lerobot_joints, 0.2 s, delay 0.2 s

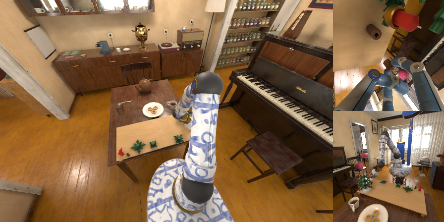R joints 27 36 17 125 -76 52 154, 390 -237 86, -12 -63 -77, -14 -75 64, 24, tips 0 29 103, 14 7 146, -14 6 146. Torso joints 513. Base. Head -18 47. Camera 16 126 778, 65 -21 -73, -31 -95 0
{"j1.pos": 26.9, "j2.pos": 35.8, "j3.pos": 16.6, "j4.pos": 125.1, "j5.pos": -75.7, "j6.pos": 51.6, "j7.pos": 153.6, "grip.pos": 17, "thumb_x.pos": 0.0, "thumb_y.pos": 28.8, "thumb_z.pos": 102.7, "index_x.pos": 14.3, "index_y.pos": 6.7, "index_z.pos": 146.3, "middle_x.pos": -13.9, "middle_y.pos": 6.4, "middle_z.pos": 146.2, "t1.pos": 513.4, "forward.pos": 0.0, "left.pos": 0.0, "turn_left.pos": 0.0, "pan.pos": -17.9, "tilt.pos": 47.0}

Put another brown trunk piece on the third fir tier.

{"j1.pos": 29.4, "j2.pos": 25.4, "j3.pos": 22.8, "j4.pos": 119.9, "j5.pos": -63.9, "j6.pos": 58.6, "j7.pos": 135.4, "grip.pos": 6, "thumb_x.pos": 0.0, "thumb_y.pos": 28.7, "thumb_z.pos": 102.8, "index_x.pos": 3.6, "index_y.pos": 4.4, "index_z.pos": 141.3, "middle_x.pos": -3.5, "middle_y.pos": 5.4, "middle_z.pos": 142.0, "t1.pos": 512.8, "forward.pos": 0.1, "left.pos": 0.0, "turn_left.pos": 0.0, "pan.pos": -18.0, "tilt.pos": 46.9}
